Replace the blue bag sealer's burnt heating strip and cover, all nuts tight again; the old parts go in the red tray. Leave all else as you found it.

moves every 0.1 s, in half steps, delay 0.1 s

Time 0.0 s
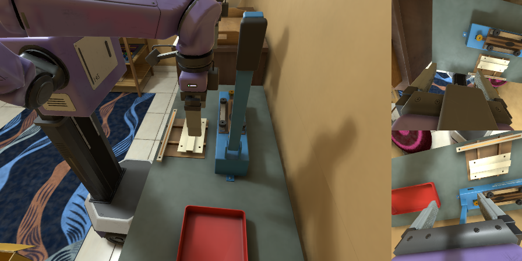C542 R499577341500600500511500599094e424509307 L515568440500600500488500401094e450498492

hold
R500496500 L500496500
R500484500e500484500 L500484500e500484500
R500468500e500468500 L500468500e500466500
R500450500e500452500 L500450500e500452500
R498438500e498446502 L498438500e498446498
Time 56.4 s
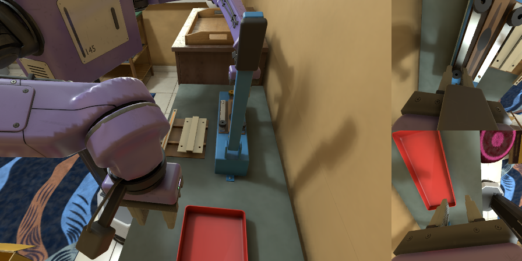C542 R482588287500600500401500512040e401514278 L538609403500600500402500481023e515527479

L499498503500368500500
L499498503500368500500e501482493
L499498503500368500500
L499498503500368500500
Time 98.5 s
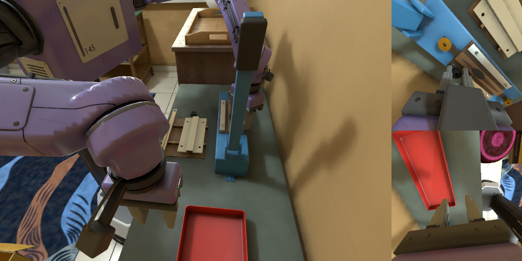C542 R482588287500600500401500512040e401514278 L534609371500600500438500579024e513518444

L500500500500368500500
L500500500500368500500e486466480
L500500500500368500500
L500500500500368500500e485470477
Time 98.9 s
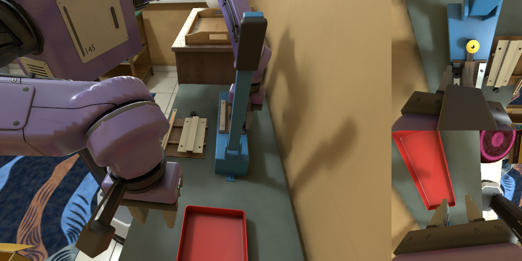C542 R482588287500600500401500512040e401514278 L534609371500600500401500510024e511512440

L500500500500368500500
L500500500500368500500
L500500500500368500500e479472471
L500500500500368500500
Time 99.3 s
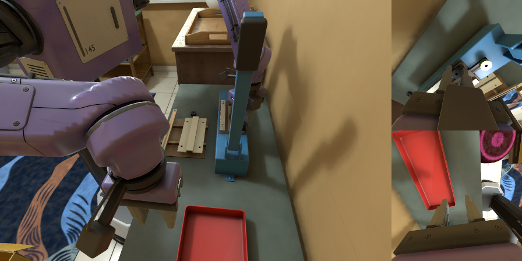C542 R482588287500600500401500512040e401514278 L534609371500600499424500435024e507507435

L500500500500368500500
L500500500500368500500e474476466
L500500500500368500500
L500500500500368500500
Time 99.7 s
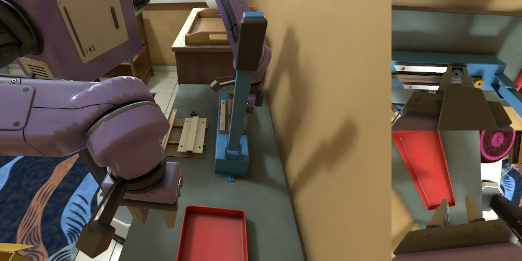C542 R482588287500600500401500512040e401514278 L534609371500600500494500400024e503502430

L500500500500376500500
L500500500500412500500
hold
hold
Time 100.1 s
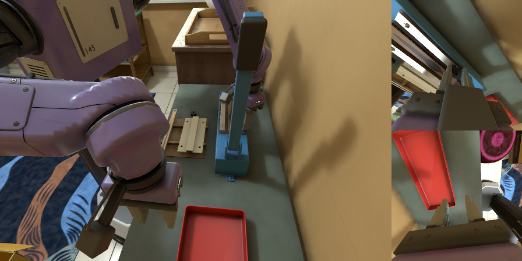C542 R482588287500600500401500512040e401514278 L534609371500600500557500418024e499500425

L500500500500498500500
hold
L500500500500508500510
L500500500500544500508e516508516
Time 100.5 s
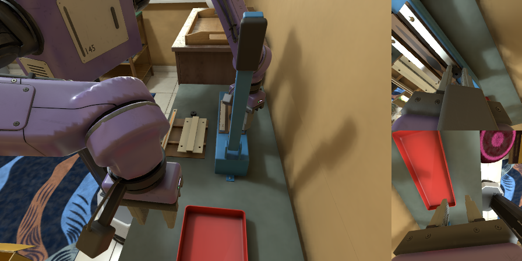C542 R482588287500600500401500512040e401514278 L534609371500600500559500419024e499500425

L500500500500588500500
L501500502500618500500
L501500502500630500500e530522536
L500500500500632500500
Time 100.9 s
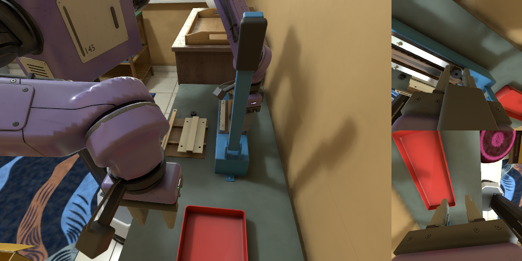C542 R482588287500600500401500512040e401514278 L534609371500600500501500400032e503502430

L500500500500632500500
L500500500502632499500e526528534
L500500500502632499500
L500500500500632500500
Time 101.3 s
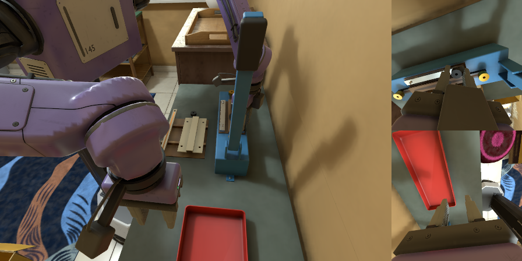C542 R482588287500600500401500512040e401514278 L534609371500600500428500430032e508507435

L501500502500632500500e520532532
L501500502500630500500
L498500501500630500500
L500500500500632500500e515532526
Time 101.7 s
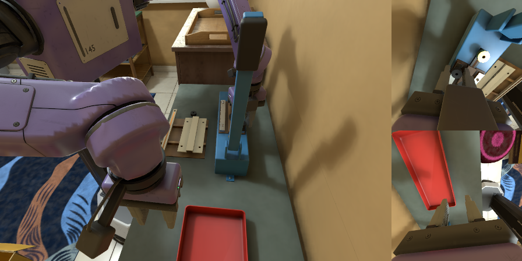C542 R482588287500600500401500512040e401514278 L534609371500600500400500503032e511513440

L500500500500632500500
L500500500500632500500
L500500500500632500500e511534519
L500500500499632498500
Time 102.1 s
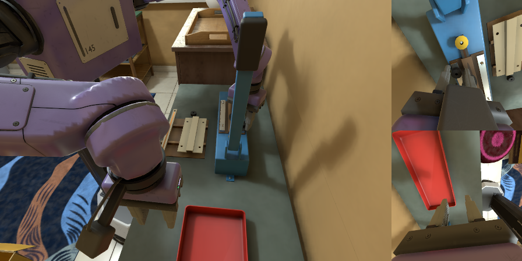C542 R482588287500600500401500512040e401514278 L534609371500600500433500574032e513518444

L498500501500632500500
L498500501500632500500e507532517
L500500500500632500500
L501502502500632500500
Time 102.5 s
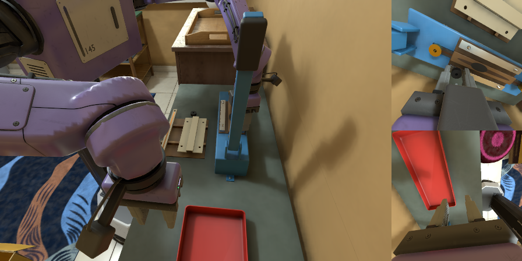C542 R482588287500600500401500512040e401513278 L534609371500600500508500600032e515524447

L500500500500632500500e503530514
L498500501500632500500
L500500500500632500500
Re500502500 L500500500500632500500e501530511
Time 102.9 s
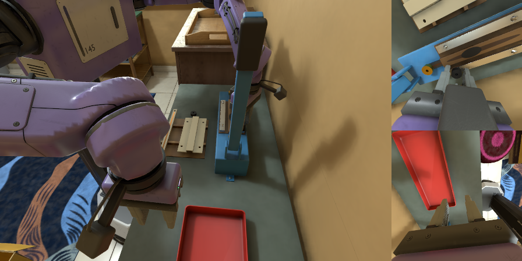C542 R482588287500600500401500512040e401514278 L534609371500600500577500563032e515529449

L500500500500618500487
L500500500498542501500
L500500500498456501500e501492497
L500500500500396500500
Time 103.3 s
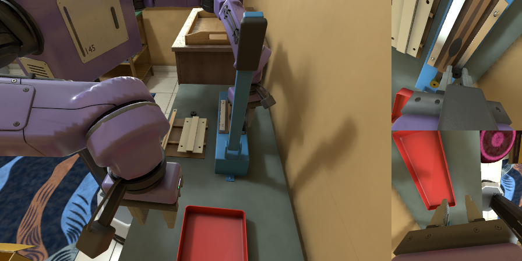C542 R482588287500600500401500512040e401514278 L534609371500600500594500533024e516531449

L500500500500374500500e499478494
L500500500500368500500
L500500500500368500500
L500500500500368500500e496468489
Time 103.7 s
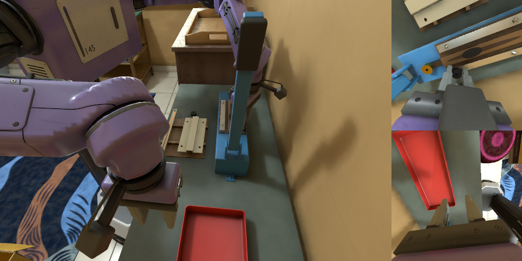C542 R482588287500600500401500512040e401514278 L534609371500600500544500590024e515526448

L500500500500368500500
L500500500500366500500e496476489
L501500502500366500500
L501500502500368500500
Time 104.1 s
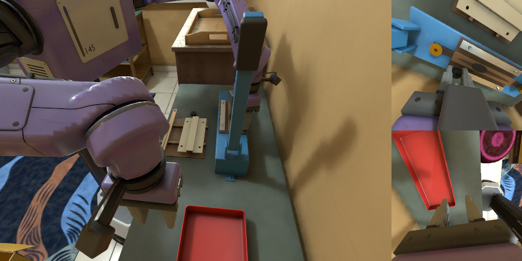C542 R482588287500600500401500512040e401514278 L534609371500600500465501594024e514521446

L501500502500368500500
L501500502500368500500e490470483
L501500502500368500500
L501500502500368500500
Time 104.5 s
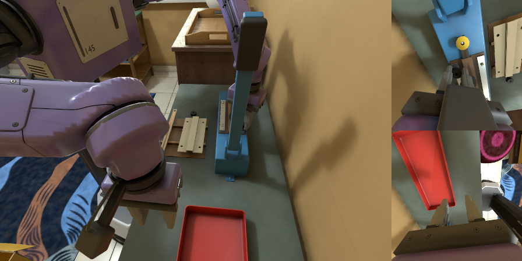C542 R482588287500600500401500512040e401514278 L534609370500600500408500539024e513516442

L501500502500368500500e485468478
L501500502500368500500
L501500502500368500500
L501500502500368500500e482470471
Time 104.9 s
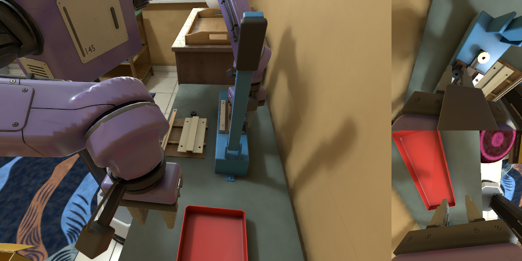C542 R482588287500600500401500512040e401514278 L534609371500600500408500461023e510510438

L500500500500368500500
L498500501500368500500
L498500501500368500500e475474468
L498500501500368500500
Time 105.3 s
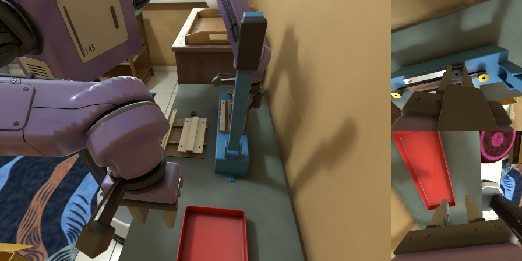C542 R482588287500600500401500512040e401514278 L534609371500600500465500406023e506505433

L498500501498368501500
L500500500498368501500
L500500500498374501500e473482469
L500500500500412500500
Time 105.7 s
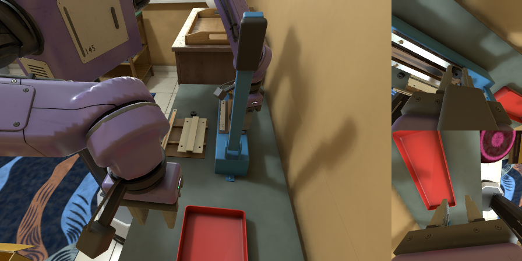C542 R482588287500600500401500512040e401514278 L534609371500600500543500409023e500501427

L500500500500456500500
hold
L500500500500498500500
hold
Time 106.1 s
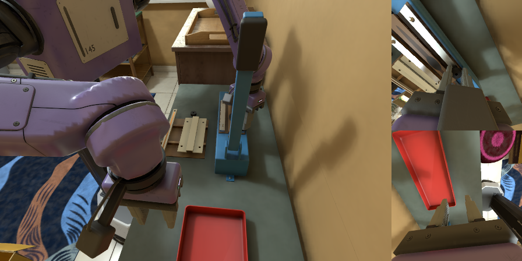C542 R482588287500600500401500512040e401514278 L534609371500600500559500419023e499500425

L500500500500508500510
L500500500500544500508
L500500500500588500500
L500500500500618500500e529518534
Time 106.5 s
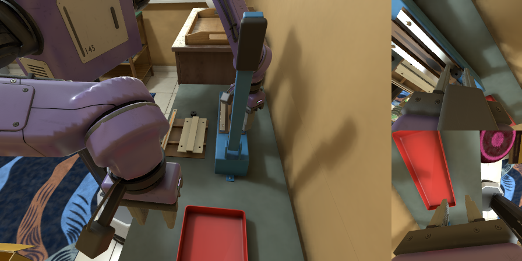C542 R482588287500600500401500512040e401514278 L534609371500600500539500408031e501501427

L501500502500630500500
L501500502500632500500
L500500500500632500500e527526535
L500500500500632500500
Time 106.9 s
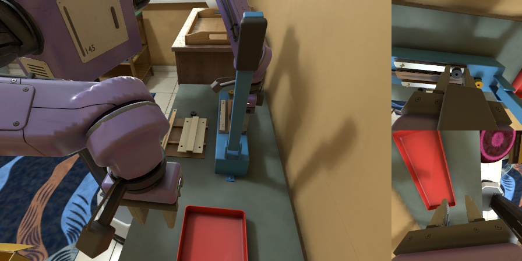C542 R482588287500600500401500512040e401514278 L534609371500600500462500408031e506505433

L500498500500632500500
L501500502500632500500e522532531
L500500500500632500500
L500500500500630500500
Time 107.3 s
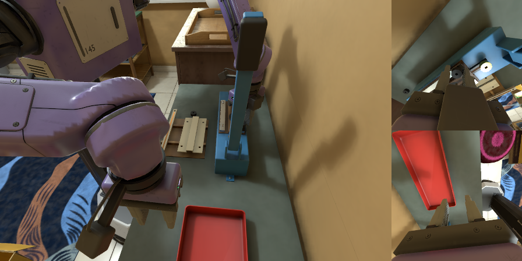C542 R482588287500600500401500512040e401514278 L534609371500600500407500464031e510510438

L500500500500632500500e517536527
L498500501499632498500
L498500501499632498500
L500500500500632500500e511532519
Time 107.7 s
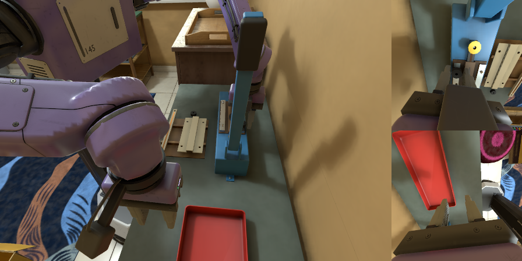C542 R482588287500600500401500512040e401514278 L534609371500600500409500542031e513516443

L500500500500632500500
L500500500500632500500
L500500500500632500500e507532517
L500500500500632500500
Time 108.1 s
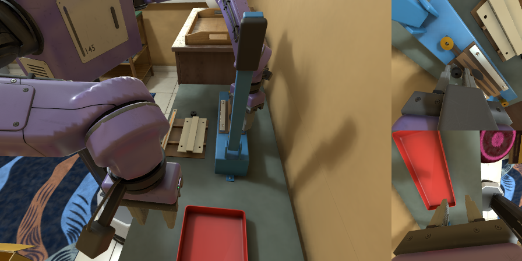C542 R482588287500600500401500512040e401514278 L534609371500600500468500595031e514521446

L500500500500632500500e506536515
L500500500499632498500
L498502501499632498500
L498500501500632500500e504528511
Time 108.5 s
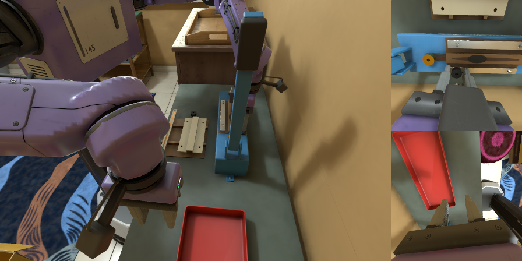C542 R482588287500600500401500512040e401514278 L534609371500600500546500589031e515527448

L500500500500632500500
L500500500500632500500
L500500500500616500487e500526509
L500500500500542500500
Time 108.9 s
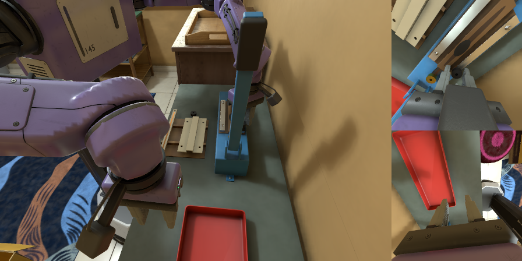C542 R482588287500600500401500512040e401514278 L534609371500600500595500530024e516531450

L500500500500456500500
L500500500500396500500e500478496
L500500500500372500500
L500500500500368500500e499476489
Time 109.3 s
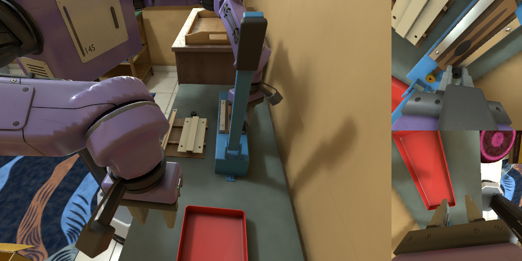C542 R482588287500600500401500512040e401514278 L534609371500600500575500566024e515529449

L500500500500368500500
L500500500500368500500e497474490
L500500500500368500500
L500500500500368500500
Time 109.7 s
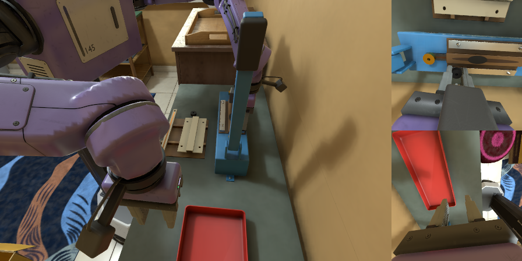C542 R482588287500600500401500512040e401514278 L534609371500600500505500600024e515524447

L500500500500368500500e493468488
L501500502500368500500
L501498502500368500500e493474488
L501498502500368500500
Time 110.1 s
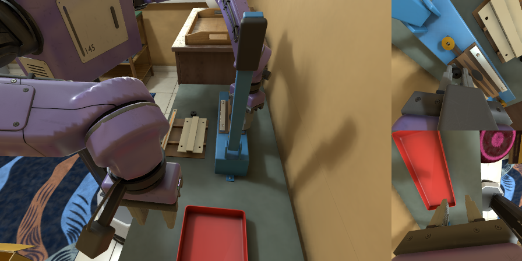C542 R482588287500600500401500512040e401514278 L534609371500600500431500573024e514519444

L501498502500366500500
L501498502500366500500e487466477
L501498502500368500500
L501498502500368500500e485470478
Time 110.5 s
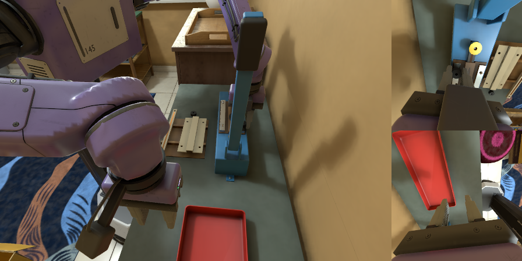C542 R482588287500600500401500512040e401514278 L534609370500600500400500500024e511513441

L501498502500368500500
L500498500500368500500
L500498500500368500500e480470472
L498498501500368500500
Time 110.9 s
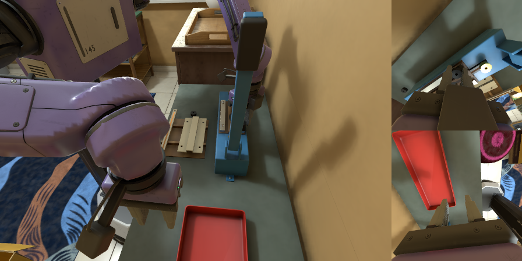C542 R482588287500600500401500512040e401514278 L534609371500600500431500428024e508507436

L498498501500368500500
L500498500500368500500
L500498500500368500500e473476469
L500498500500368500500
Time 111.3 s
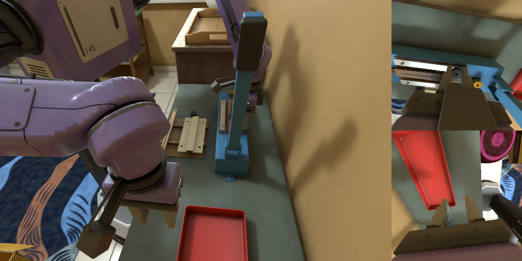C542 R482588287500600500401500512040e401514278 L534609371500600500505500400024e503502430

L500498500498376501500
L500498500498412501500
L500494500
L500492500
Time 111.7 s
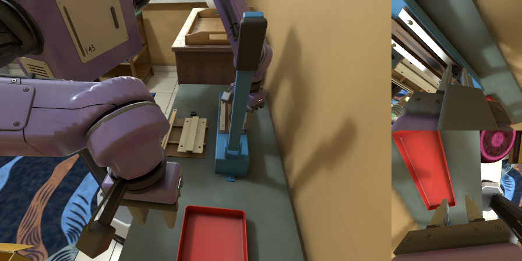C542 R482588287500600500401500512040e401514278 L534608371500600500559500419024e500500426

L501490502
L501492502
L500494500
hold
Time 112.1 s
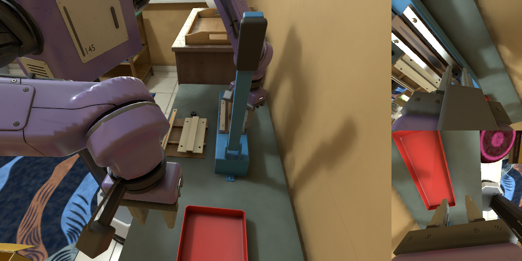C542 R482588287500600500401500512040e401514278 L534607371500600500559500419024e499499426

hold
hold
L492480511500512500500
L484464525500528500500
L464466555500562500500e502450561
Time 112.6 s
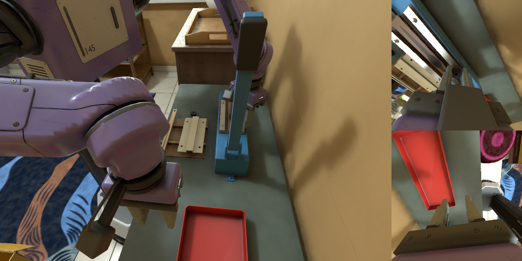C542 R482588287500600500401500512040e401514278 L533605371500600500556500417024e499496428

L447482581502594499500e509452582
L434494599502616499500e514458598
L430498604500624500500
L430500604501626502500
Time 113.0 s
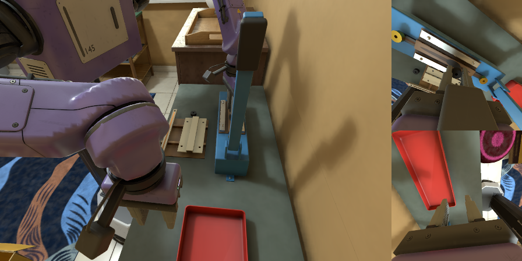C542 R482588287500600500401500512040e401514278 L525601385501600499504499400024e501488444

L429504602503628501500e511486604
L434516595503628501500e513502596
L442532585503626501500e519520583
L456560568503626501500e530542557
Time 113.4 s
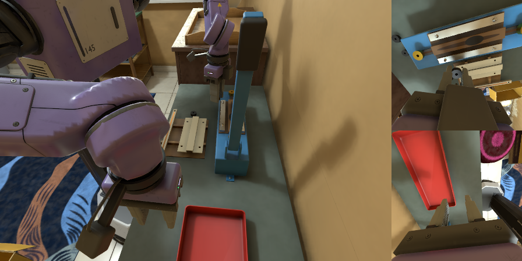C542 R482588287500600500401500512040e401514278 L513603403500600499432500426024e503487461

L467582551502624499500e538562531
L476596534500614500500
L483594523500598500500
L489586513500566500500
